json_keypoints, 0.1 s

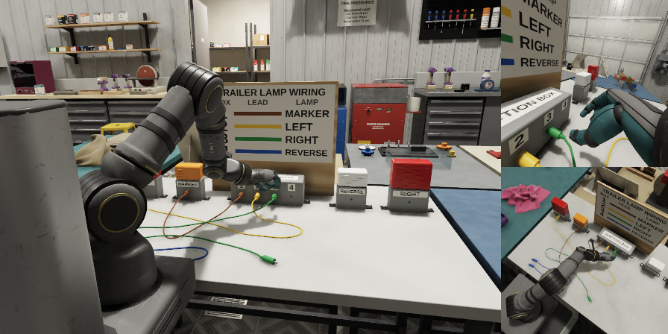R 578 -198 86, 64 -17 -75, 3 -97 24, 16, tips 12 19 104, 13 59 105, 5 37 62. Base. Camera -447 -358 463, 94 20 -29, 21 -98 -3
{"arm": {"points": [501.4, -177.7, 175.9, 577.2, -180.1, 81.2, 578.5, -215.2, 90.0], "thumb": [12.5, 19.1, 104.3], "index": [13.0, 59.2, 105.4], "middle": [5.5, 36.7, 61.7]}, "base": [0.0, 0.0, 0.000]}

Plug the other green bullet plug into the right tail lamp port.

{"arm": {"points": [494.5, -177.7, 181.9, 570.1, -180.0, 87.0, 571.3, -215.7, 95.9], "thumb": [12.6, 19.1, 104.3], "index": [12.9, 59.1, 105.3], "middle": [5.5, 36.9, 61.9]}, "base": [0.2, 0.0, 0.000]}
